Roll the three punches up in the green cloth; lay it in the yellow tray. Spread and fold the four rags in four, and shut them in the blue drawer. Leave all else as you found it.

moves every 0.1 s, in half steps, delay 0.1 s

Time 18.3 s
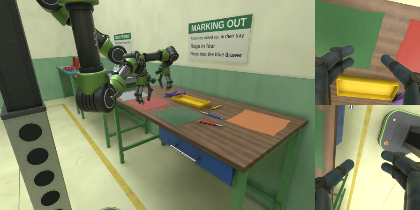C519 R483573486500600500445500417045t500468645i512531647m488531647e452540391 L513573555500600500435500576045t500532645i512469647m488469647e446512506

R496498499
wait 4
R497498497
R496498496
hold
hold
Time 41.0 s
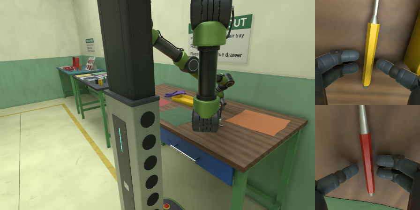C519 R579623506500600500444500417025t500478630i512521631m488521631e547571408 L612623574500600501443500582026t500522629i512479631m488479631e550532526

R499498499 L496496499
hold
hold
hold
hold
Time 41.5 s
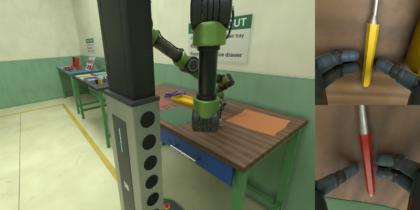C519 R579623506500600500444500417025t500478630i512521631m488521631e547571407 L612623574500600500443500582026t500522629i512479631m488479631e549533526

hold
R499498501
R499500501
L499500499
R499502499
R499502499 L497500497
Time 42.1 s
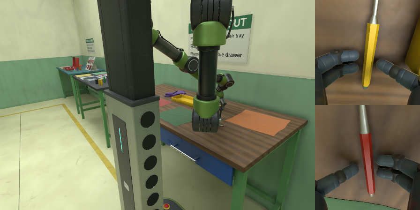C519 R579623506500600500444500417025t500478630i512521631m488521631e547571408 L612623574500600500443500582026t500522629i512479631m488479631e550532526

R499504499 L496500499
L496500499
R499502499 L496500499
hold
hold
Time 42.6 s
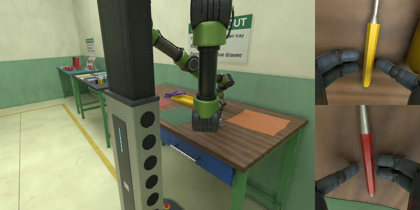C519 R579623506500600500444500417025t500478629i512521631m488521631e547571408 L612623574500600501443500582026t500522629i512479631m488479631e550531526

Rt500505500i500495500m500495500 Lt500495500i500505500m500505500
hold
Ri500495500m500495500 Lt500495500i500505500m500505500
Rt500504501i500495500m500495500 Lt500495500i500505500m500505500
Rt500504501i500495500m500495500 L497500497t500495500i500505500m500505500
Rt500504501i500495500m500495500 Lt500495500i500505500m500505500
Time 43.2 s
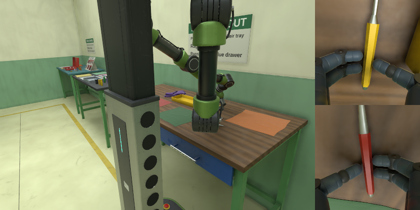C519 R579623506500600500444500417012t500485629i512514631m488514631e547571408 L612623574500600500443500582012t500515629i512486631m488486631e550531526

Rt500500501i500499500m500498500 Lt500501500i500502500m500501500
Rt500502499i500498499m500499499 L497498497t500499499i500501499m500501499
Rt500503498i500498498m500498498 Lt500497498i500502498m500502498
R499500499
Rt500504498i500497498m500497498
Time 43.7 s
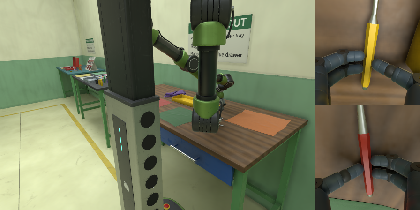C519 R579623506500600500444500417010t500486629i512513631m488513631e547571408 L612623574500600500443500582010t500514629i512487630m488487630e550531526

R497500497m500497499
hold
R499502499 L496498499
L496500499
hold
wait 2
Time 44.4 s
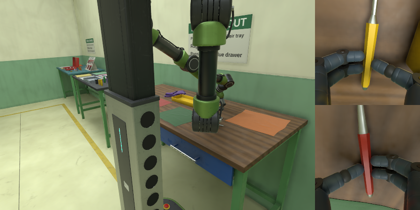C519 R579623506500600500444500417009t500486629i512513630m488513630e547571408 L612623574500600500443500582010t500514629i512487630m488487630e551531527

R499496499 L497494497
R499494499 L497490497
R499490499 L497486497
R499486499 L496486499
R499486499 L496484499m500502500
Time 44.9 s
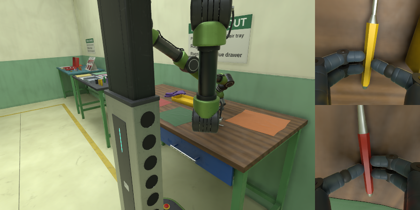C519 R579623506500600500444500417007t500487628i512512630m488512630e547571408 L612622574500600500443500582008t500513628i512488630m488488630e549534526

R499486499i500497499m500498499 L497484497i500502499
R499486499t500502499m500497498 L497484497t500498499
R499486499t500502499m500498499 L497486497i500502500m500502500
Rt500498502i500501501m500501501 Lt500499502i500501502m500502501
Rt500502502i500497501m500497501 Lt500498502i500503502m500504501
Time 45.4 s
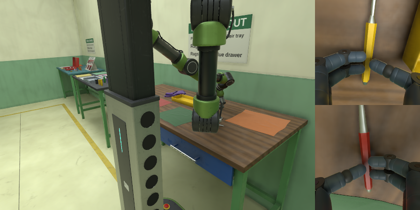C519 R579620506500600500444500417002t500490627i512509629m488509629e547571408 L612620574500600500443500582004t500511627i512490629m488490630e547536525

Rm500497501 L496496499t500497502i500504501m500504501
Rt500504501i500496501m500496501 Lt500496501i500505500m500505500
Rt500505500i500496500m500496500 Lt500499500i500501500m500501500
Rt500502499i500499500m500499500 Lt500498499i500502499m500502499
Rt500504497i500497498m500497498 Lt500496497i500504498m500504498
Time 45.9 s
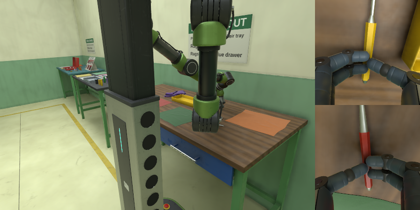C519 R579620506500600500444500417000t500493629i512505630m488506631e547571408 L612619574500600500443500582000t500508629i512494631m488494631e547536525

Rt500501498i500500499m500500499 Li500504498
Rt500494500i500506500m500506500
Rt500488501i500510500m500513501 Lt500499500i500501500m500501500
Rt500485502i500514501m500514501
hold
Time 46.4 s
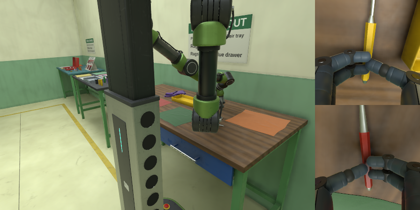C519 R579620506500600500444500417008t500487629i512511630m488512630e547571408 L612619574500600500443500582000t500506628i512496630m488497630e547536525

hold
Rt500498500
hold
hold
R499506499
R499512499
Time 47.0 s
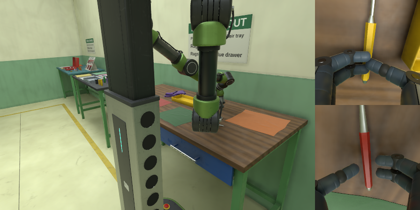C519 R579620506500600500444500417024t500479630i512520631m488520631e547571408 L612619574500600500443500582000t500506629i512496630m488496630e547536525

R497518497
R497518497
R497514497
hold
hold
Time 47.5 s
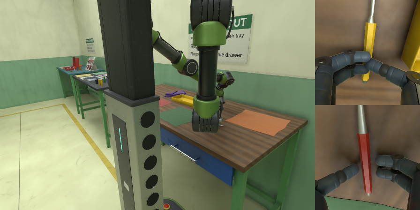C519 R579623506500600500444500417024t500479630i512520631m488520631e547571407 L612619574500600500443500582000t500506629i512496630m488496630e547536525

hold
hold
R499500499
R499502499
R499504499
R499506499
R499506499
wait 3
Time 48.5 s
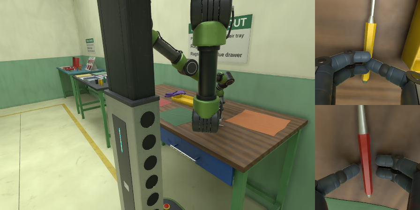C519 R579623506500600500444501417023t500480629i512520631m488520631e547571407 L612619574500600500443500582000t500506629i512496630m488496630e547536525

Rt500504501i500495500m500495500
hold
Ri500495500m500495500
Rt500504501i500495500m500495500
Rt500504501i500495500m500495500
Rt500504501i500495500m500495500
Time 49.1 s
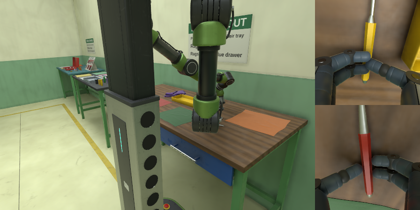C519 R579623506500600500444501417011t500485629i512513631m488513631e547571407 L612619574500600500443500582000t500506629i512496630m488496630e547536525

Rt500501499i500498499m500498499
Rt500507496i500495497m500495497
Rt500507495i500495496m500495496
Rt500508496i500494497m500495497
R497502497t500506497i500495498
R497502497t500503499i500497499m500497499
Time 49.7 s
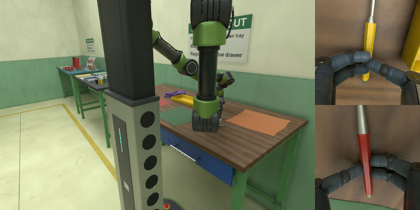C519 R579624506500600500444500417009t500486628i512512630m488512630e547571407 L612619574500600500443500582000t500506629i512496630m488496630e547536525

Rt500502500i500498499m500498499
R497504497
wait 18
R499500499
R499502499
hold
R499500499
hold
hold
hold
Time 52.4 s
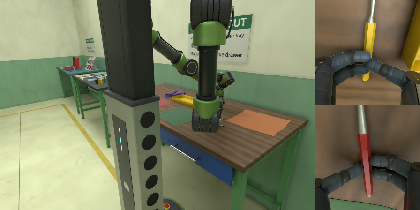C519 R579623506500600500444500417010t500486629i512513630m488512630e547571407 L612619574500600500443500582000t500506629i512496630m488496630e547536525

R499498499
hold
hold
R499498499m500498499
hold
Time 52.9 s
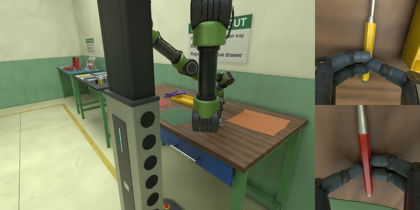C519 R579623506500600500444500417010t500485629i512513630m488512630e547571407 L612619574500600500443500582000t500506629i512496630m488496630e547536525

hold
R499498499
R499496499
hold
R499496499
hold
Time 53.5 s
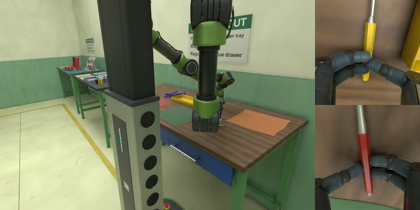C519 R579623506500600500444500417008t500486629i512511630m488512630e547571407 L612619574500600500443500582000t500506629i512496630m488496630e547536525

Rt500503499
hold
Rm500498500
Ri500498500
Rt500503498
Ri500497499m500497499
Rt500503499m500498500
